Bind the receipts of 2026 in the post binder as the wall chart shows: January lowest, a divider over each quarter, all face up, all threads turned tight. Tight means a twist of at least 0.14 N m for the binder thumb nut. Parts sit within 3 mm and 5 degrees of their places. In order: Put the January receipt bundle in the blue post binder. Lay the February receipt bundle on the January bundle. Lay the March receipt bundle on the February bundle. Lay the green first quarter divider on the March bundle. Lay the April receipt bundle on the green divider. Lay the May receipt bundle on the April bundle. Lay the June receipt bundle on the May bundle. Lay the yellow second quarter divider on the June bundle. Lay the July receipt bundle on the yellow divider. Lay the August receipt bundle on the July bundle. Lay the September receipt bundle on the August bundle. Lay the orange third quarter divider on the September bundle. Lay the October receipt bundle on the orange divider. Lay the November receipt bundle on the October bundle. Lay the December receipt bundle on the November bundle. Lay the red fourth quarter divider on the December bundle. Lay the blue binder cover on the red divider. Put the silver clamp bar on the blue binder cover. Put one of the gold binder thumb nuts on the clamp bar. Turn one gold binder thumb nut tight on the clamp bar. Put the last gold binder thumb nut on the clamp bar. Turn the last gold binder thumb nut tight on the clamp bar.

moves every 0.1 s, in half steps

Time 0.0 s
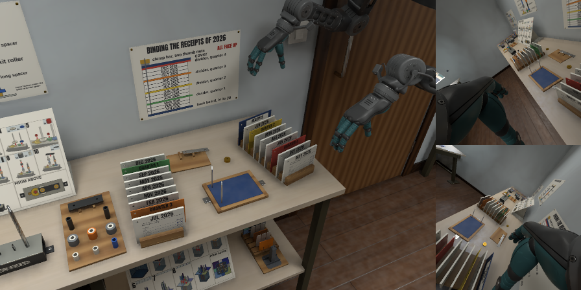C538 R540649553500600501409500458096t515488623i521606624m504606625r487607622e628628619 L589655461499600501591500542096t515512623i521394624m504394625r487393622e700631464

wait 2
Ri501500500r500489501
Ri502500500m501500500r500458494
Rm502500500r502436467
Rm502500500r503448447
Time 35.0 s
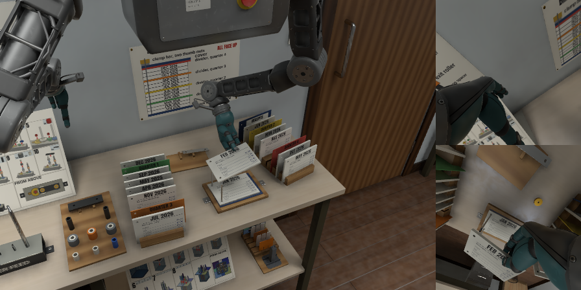C538 R510693494536508407510599512001t515538624i523554625m506553625r490543556e560620500 L382655489501600501540500408096t515512623i521394624m504394625r487393622e404586379

hold
hold
hold
R503504500497500503500
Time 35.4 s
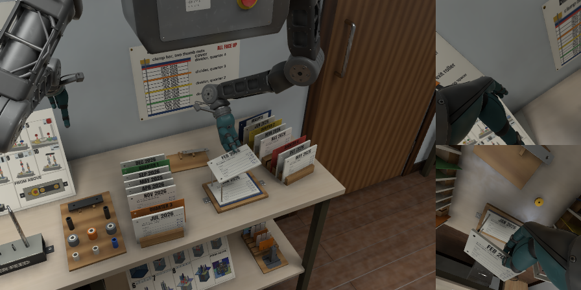C538 R511695494536505407511599509001t515538624i523554625m506553625r490543556e559620501 L382655489501600501540500408096t515512623i521394624m504394625r487393622e404586379

R506506497494500506500
R504506496493500504500
R501504499
R500508500
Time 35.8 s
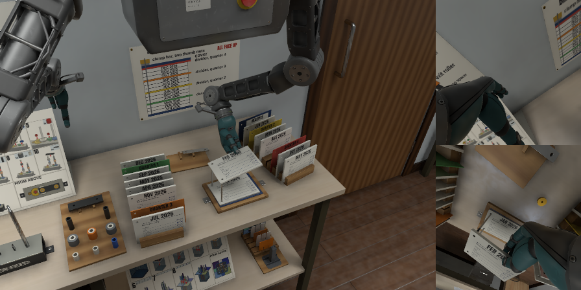C538 R512696494536502407508599506001t515538624i523554625m506553625r490543556e559620501 L382655489501600501540500408096t515512623i521394624m504394625r487393622e404586379

R500512500
R500516500t500521492i499491497
R497516503
R499512501
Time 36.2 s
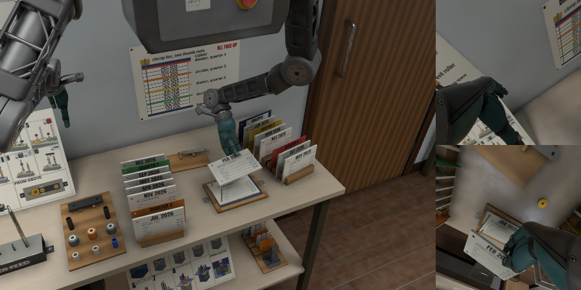C538 R512699494536502407508599506001t515538624i524554625m506553625r490543556e557620502 L381655489501600501540500408096t515512623i521394624m504394625r487393622e404586379

R500504500
hold
hold
hold
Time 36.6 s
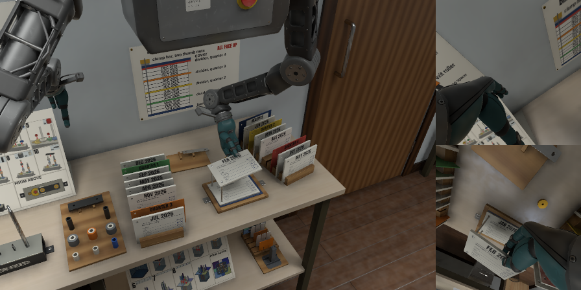C538 R512700494536503407508599506001t515538624i524554625m506553625r490543556e557620502 L382655489501600501540500408096t515512623i521394624m504394625r487393622e404586379

R500524500
R500546500
R499556501
R500552503t500516494i498494498m499491496
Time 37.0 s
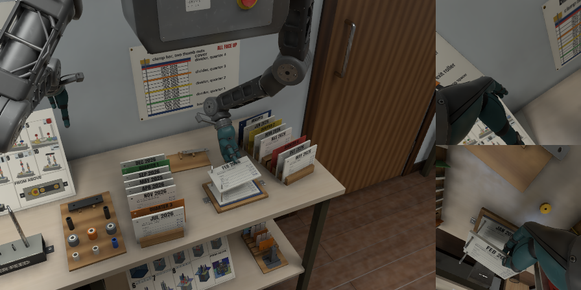C538 R512708494536502407508600505001t515538624i524554625m506553625r490543556e551621503 L381655489501600500540500408096t515512623i521394624m504394625r487393622e404586379

R501544501t500506498i499498499m500497498
R500534500t500499500i500501500m500501500
R500518500t500497500i501503500m500503500
Rt500496500i501505500m500505500
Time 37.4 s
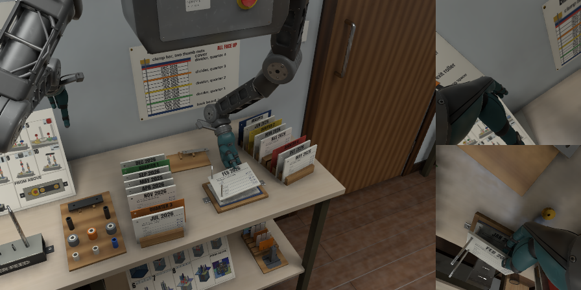C538 R512714494536502407508600505006t515535624i524556625m507556625r490543556e544621506 L381655489501600501540500408096t515512623i521394624m504394625r487393622e404586379

Ri500504500
R500500500t500498500
hold
hold
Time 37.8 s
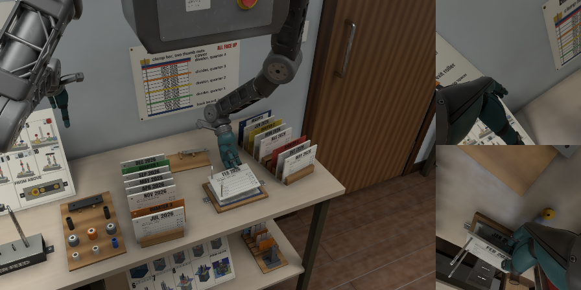C538 R512714494536502407508600506012t515533624i524559625m507559625r490543556e544621506 L382655489501600501540500408096t515512623i521394624m504394625r487393622e404586379

R496500507
R493498516
R488496524
R488494530
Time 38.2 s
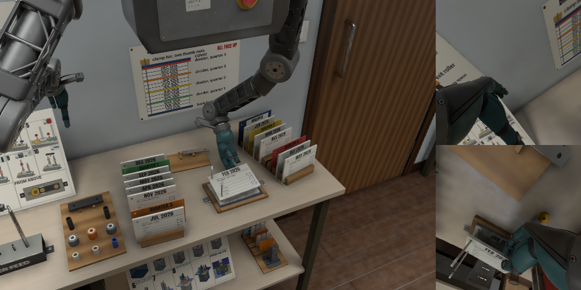C538 R510714497536502407508600506012t515533624i524559625m507559625r490543556e543621507 L382655489501600501540500408096t515512623i521394624m504394625r487393622e404586379

R485484533
R485474533
R491480521i500501500m500501500r500498504
R497492509r500497506
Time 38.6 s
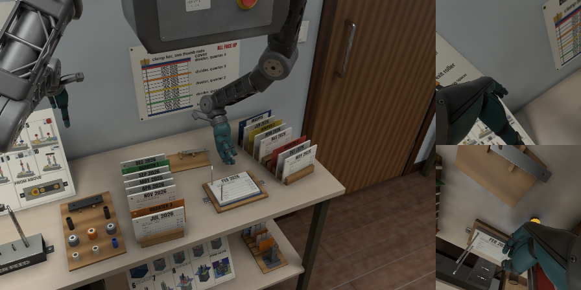C538 R508710503536502407508600506012t515533624i524560625m507559625r490542558e542620510 L382655489501600501540500408096t515512623i521394624m504394625r487393622e404586379

Rr500497507
Rr500499506
Rr500500504
Rr500500503e506498508
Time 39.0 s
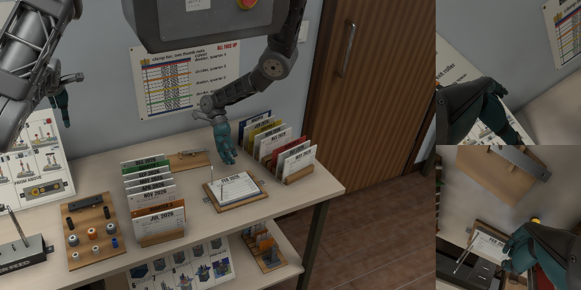C538 R508710503536502407508600506013t515533624i524560625m507560625r490540565e542620510 L382655489501600501540500408096t515512623i521394624m504394625r487393622e404586379

Re512496520
R501500501e512492528
Re511490529
R501500499e509490531
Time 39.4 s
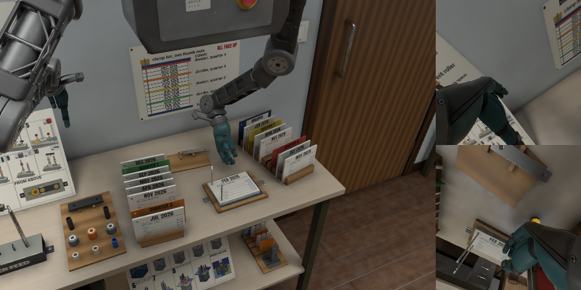C538 R508710503536502407508600506013t515533624i524560625m507560625r490540566e544619515 L382655489501600501540500408096t515512623i521394624m504394625r487393622e404586379

Re508490532
Re505488532
hold
hold
